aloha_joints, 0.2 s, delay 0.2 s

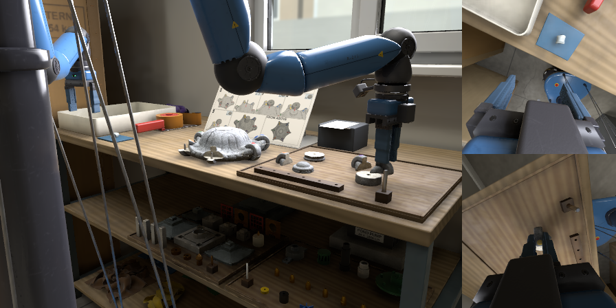R joints 49 11 92 0 -102 68, 359 -536 79, 0 0 -100, -89 46 0, 17. L joints 29 10 101 0 -111 -29, 438 414 121, 0 0 -100, 0 -100 0, 94. Torso joints 734. Base. Camera -498 -594 296, 87 43 -25, 44 -90 -1
[0.506, 0.173, 1.758, 0.000, -1.930, -0.504, 1.00, 0.854, 0.193, 1.598, -0.002, -1.786, 1.194, 0.18, 0.734, 0.000, 0.000, 0.000]

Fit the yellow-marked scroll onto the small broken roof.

[0.506, 0.172, 1.758, 0.001, -1.930, -0.505, 1.00, 0.614, 0.144, 1.688, 0.003, -1.827, 1.041, 0.08, 0.734, 0.000, 0.000, 0.000]
